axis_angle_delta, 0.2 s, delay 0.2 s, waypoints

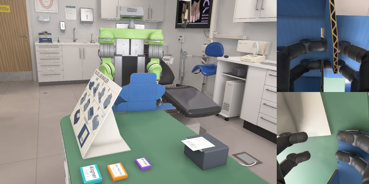R 693 -188 764, 50 0 -87, -87 1 -50, 43, tips 18 -30 131, 18 29 131, -18 29 131, -18 -30 131. L 575 97 742, 2 0 -100, -14 99 -1, 0, tips 18 8 127, 18 -3 127, -18 -7 128, -18 7 128. Base. Camera 1882 -158 1216, -96 12 -27, 11 99 3

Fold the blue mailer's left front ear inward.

right position: 0.0 0.0 1.0; rotation: -0.13 -0.99 -0.04 0.6; gripper: 6.0; thumb: 0.0 -0.5 0.5; index: 0.0 1.4 0.8; middle: 0.0 1.3 0.9; ring: 0.0 -0.7 0.6
left position: -0.1 0.1 -1.6; rotation: 0.05 1.00 0.00 1.3; thumb: 0.0 -0.3 0.0; index: 0.0 0.4 -0.2; middle: 0.0 0.8 -0.3; ring: 0.0 -0.8 -0.3
base: 0.0 0.0 0.0
